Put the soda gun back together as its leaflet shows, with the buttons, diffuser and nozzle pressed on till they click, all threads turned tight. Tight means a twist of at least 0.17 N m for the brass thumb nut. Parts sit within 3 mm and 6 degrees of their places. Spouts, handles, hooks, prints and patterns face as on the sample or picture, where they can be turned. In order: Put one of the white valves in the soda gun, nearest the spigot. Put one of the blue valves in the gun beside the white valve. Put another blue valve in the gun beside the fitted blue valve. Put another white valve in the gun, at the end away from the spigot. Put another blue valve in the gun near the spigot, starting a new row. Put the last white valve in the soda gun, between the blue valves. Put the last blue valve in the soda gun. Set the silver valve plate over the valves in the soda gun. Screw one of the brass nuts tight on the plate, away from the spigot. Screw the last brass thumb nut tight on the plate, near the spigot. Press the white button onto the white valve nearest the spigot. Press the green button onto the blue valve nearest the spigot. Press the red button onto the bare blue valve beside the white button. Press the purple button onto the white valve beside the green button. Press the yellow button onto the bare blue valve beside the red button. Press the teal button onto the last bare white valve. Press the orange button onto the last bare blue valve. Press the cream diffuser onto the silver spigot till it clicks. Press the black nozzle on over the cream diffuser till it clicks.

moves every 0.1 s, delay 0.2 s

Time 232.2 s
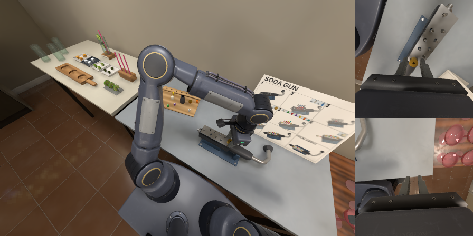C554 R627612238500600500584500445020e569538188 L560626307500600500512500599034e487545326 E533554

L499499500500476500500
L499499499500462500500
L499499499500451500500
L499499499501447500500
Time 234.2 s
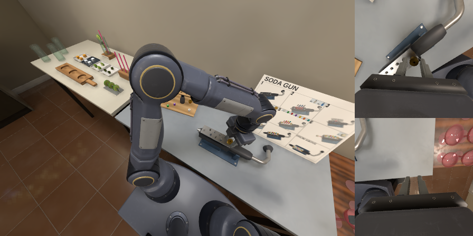C554 R627612238500600500584500445020e569538189 L560626308500600500541500409034e490534301 E533554

L499499499500446500500
L499500500501445500500
L499500500501445500500
L499499500500445500500e505498482
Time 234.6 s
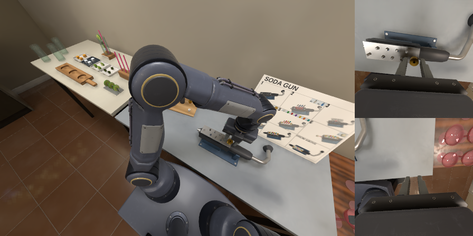C554 R627612238500600500584500445020e569538188 L560626308500600500595500468034e491533296 E533554

L499499500500444500500
L499499499500444500500
L498500500500444500500
L498500500500446500500
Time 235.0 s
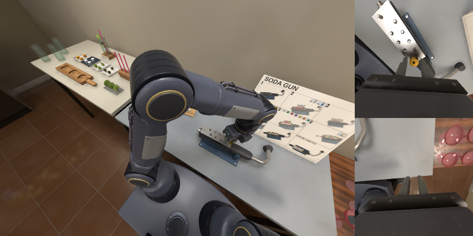C554 R627612238500600500584500445020e568538189 L560626307500600500587500550034e493532288 E533554

L499499500501446500500
L499499500501444500500
L499500500500447499500
L498500500500456499500e506503481
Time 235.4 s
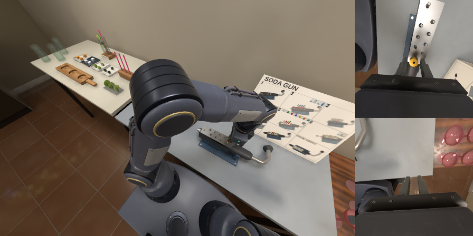C554 R627612238500600500584500445020e568538189 L560626308499600500522500597034e496532281 E533554

L498499500500469500500e509504478
L499499499500483500500
hold
hold
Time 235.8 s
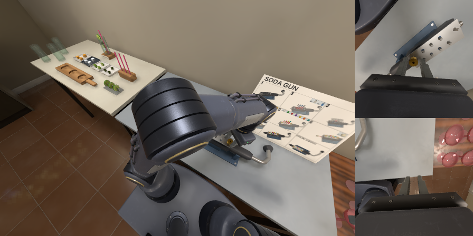C554 R627612238500600500584500445020e568538189 L560626308500600500473500596034e498534273 E533554

hold
L498499500500500500466
hold
hold
L499500500
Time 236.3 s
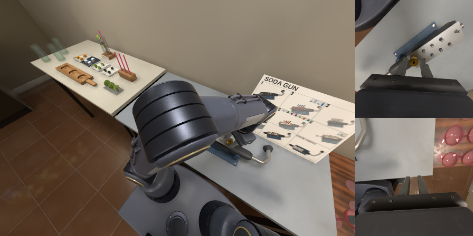C554 R627612238500600500584500445020e568538189 L560626308500600500473500596031e498534273 E533554

L499500500500502500500
L499500500500512500500
L499500500500524500500
L499500500500538500500
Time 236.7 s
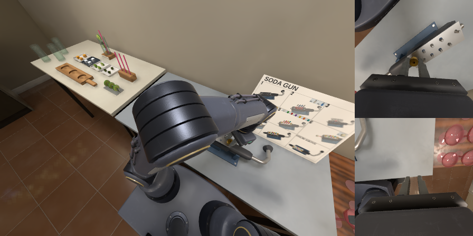C554 R627612238500600500584500445020e569538189 L560626308500600500476500597022e498533274 E533554

L499500500500550500500
L499500500500554500500
L499500500500556500500
L499500500500555500500
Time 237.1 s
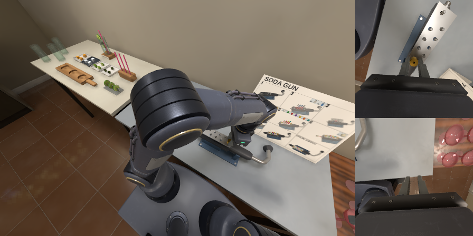C554 R627612238500600500584500445020e569538189 L560626308500600500537500593022e495532281 E533554

R499499500 L499500500499555500500
L499500499499555500500
L498500499499556500500
L498500499499555500500
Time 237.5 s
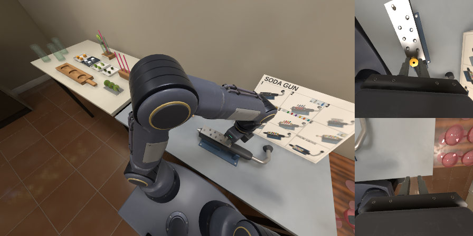C554 R628612238500600500584500445020e569538189 L560626308500600500593500536022e493532289 E533554

L498500499499554500500
L498500499500555500500
L498500499500555500500
L498500499499556500500
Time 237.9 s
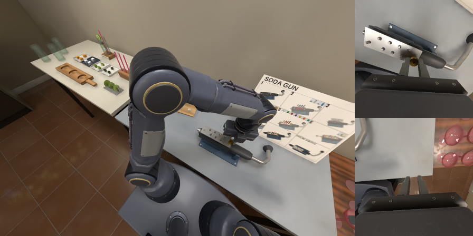C554 R627612238500600500584500445020e568538189 L560626308500600500590500456022e491533295 E533554

L498500499499556500500
L498500499500556500500
L497500500500555500500
L497500500500555500500e498503510
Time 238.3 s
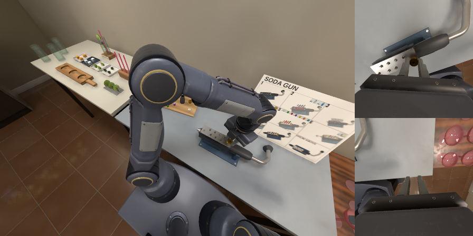C554 R627612238500600500584500445020e568538189 L560626307500600500527500404022e489534302 E533554

L497500500500554500500
L497500500500554500500
L498500500500554500500
L498500500500555500500
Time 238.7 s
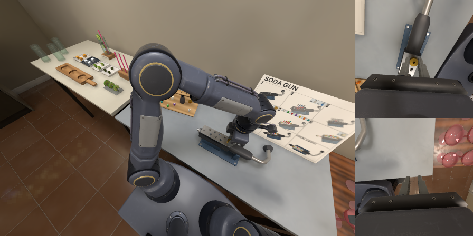C554 R627612238500600500584500445020e568538189 L560626307500600500447500415022e488535307 E533554

L498500500500555500500
L498500501500555500500
L498500501500555500500
L498500501500554500500
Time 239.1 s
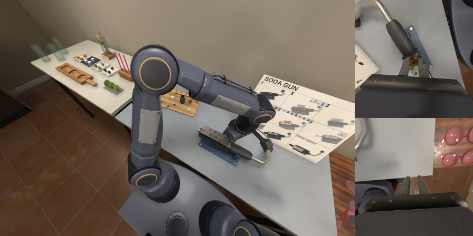C554 R627612238500600500584500445020e568538189 L560626307500600500402500482022e488537313 E533554

L498500501500554500500
L498500501500556500500
L498500501500555500500
L499500500500554500500
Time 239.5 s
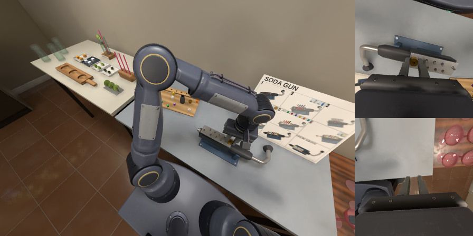C554 R627612238500600500584500445020e568537189 L560626307500600500420500560022e487540319 E533554

L499500500500553500500e500506510
L499500500500544500500
L499500500500531500500
L499500500500517500500
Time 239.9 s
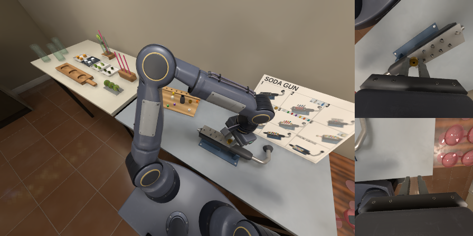C554 R628612238500600500584500445020e569538188 L560626307500600500487500599022e487543323 E533554

hold
hold
L499500500500500500511
hold
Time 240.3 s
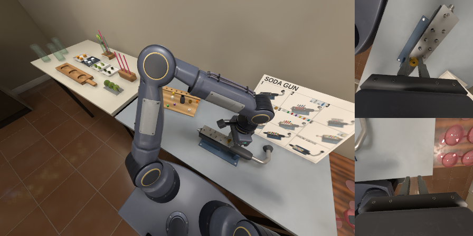C554 R628612238500600500584500445020e569538189 L560626307500600500509500600022e487544324 E533554

hold
hold
hold
hold
L498499499500498500500
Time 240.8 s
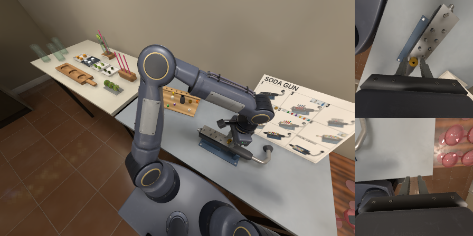C554 R628612238500600500584500445020e569538188 L560626308500600500509500600033e488544324 E533554

L498499499500489500500
L499499499500477499500
L499499500500464499500
L498499500500454500500
L499500499500449500500
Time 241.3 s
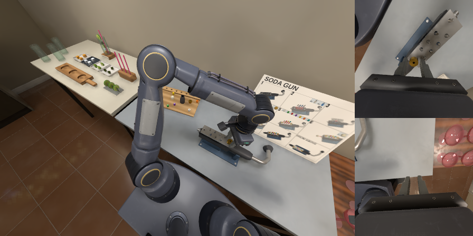C554 R628612238500600500584500445020e569537188 L560626307500600500484500599033e487542322 E533554

L499499499500449500500
L498499500500449500500
L499499500500449500500
L499500500500447500500
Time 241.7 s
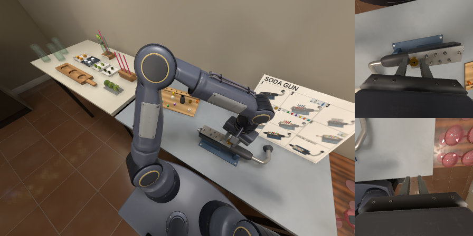C554 R627612238500600500584500445020e569537189 L560626307500600500420500561033e487539317 E533554

L499499500500447500500
L498499499500449500500
L499499499500449500500
L499500500500448501500
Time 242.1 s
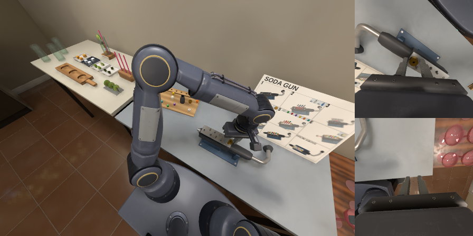C554 R628612238500600500584500445020e569537189 L560626308500600500401500486033e488537311 E533554

L499500500500449501500
L498500499500448500500
L498499499501448500500
L499499500501447500500
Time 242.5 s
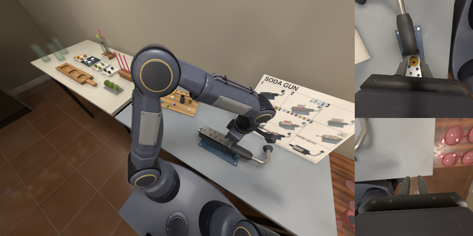C554 R627612238500600500584500445020e568537188 L560626307500600499439499421033e489535307 E533554

L499499500500448500500
L499499500500449500500
L499499500500448500500e503496484
L498500499500447500500
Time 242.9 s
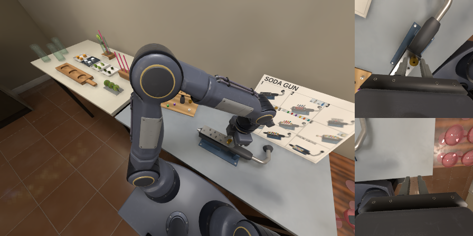C554 R628612238500600500584500445020e569537189 L560626308500600500513500401033e490534301 E533554

L498500499500448500500
L499500500500449500500
L499499500500448500500
L499499500501448500500
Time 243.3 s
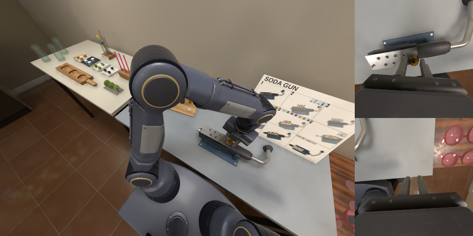C554 R628612238500600500584500445020e569537189 L560626308500600500580500440033e491533295 E533554

L499499500501449500500
L499500500500449499500
L498500500500448499500
L498500500500448500500
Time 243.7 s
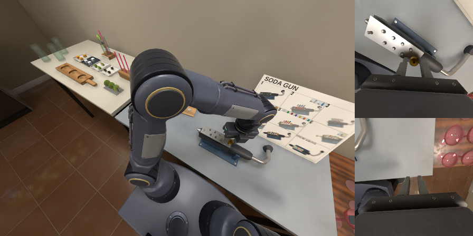C554 R627612238500600500584500445020e569537189 L560626308500600500599500514033e493532289 E533554

L499499499500448500500
L499499500500448500500
L498499500500451500500
L498500500500459500500
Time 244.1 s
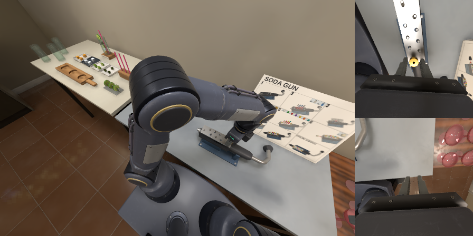C554 R627612238500600500584500445020e569537189 L560626307500600500560500580033e495532282 E533554

L499500500500471500500
L499500500500484500500
hold
L498499500
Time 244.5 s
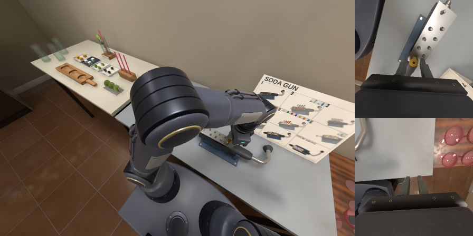C554 R627612238500600500584500445020e569537189 L560626308500600500510500599033e497533278 E533554

hold
L499499500500500500467
hold
hold
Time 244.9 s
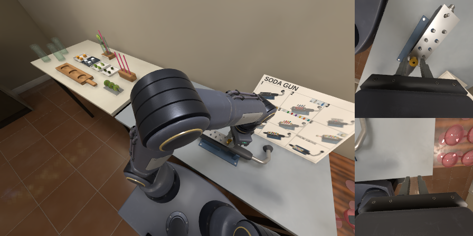C554 R628612238500600500584500445020e569537189 L560626308500600500508500600033e497533278 E533554

hold
hold
hold
L498500500500502500500
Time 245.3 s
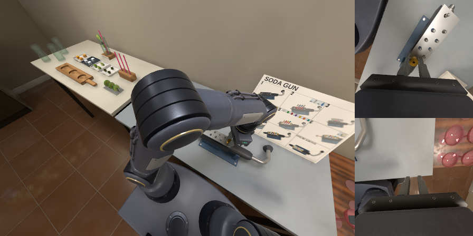C554 R628612238500600500584500445020e569538189 L560626308500600500508500600022e497533278 E533554

L498500500500512500500
L498500500500524500500
L498500500500537500500
L498500500500548500500
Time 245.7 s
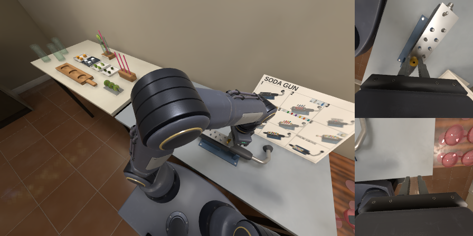C554 R627612238500600500584500445020e568538189 L560626308500600500520500598022e496532280 E533554

L498500500500553500500
L498500500500553500500
L498500500500552500500
L498500500500554500500
